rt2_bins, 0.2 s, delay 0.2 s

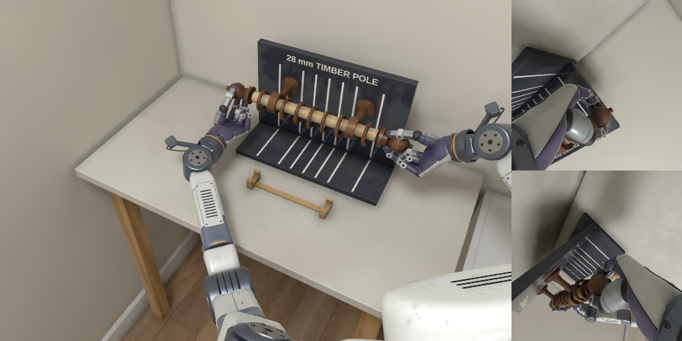R 681 149 180, 13 99 -1, 14 -3 -99, 22, tips 15 28 124, 23 64 124, 6 65 125, -10 41 57, -21 41 52. L 729 546 176, 69 -9 72, -71 10 69, 35, tips 14 -22 124, 24 -72 125, 6 -71 125, -10 -41 57, -22 -41 51. Base. Camera -138 130 866, 65 28 -71, 38 -93 -2

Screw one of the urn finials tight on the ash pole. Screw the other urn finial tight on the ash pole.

0 128 128 128 128 128 128 239 129 135 125 127 125 127 128 124 126 128 128 128 128 128 128 129 127 128 128 128 128 202 128 125 127 127 129 128 128 129 128 128 128 128 128 128 128 128 128 128
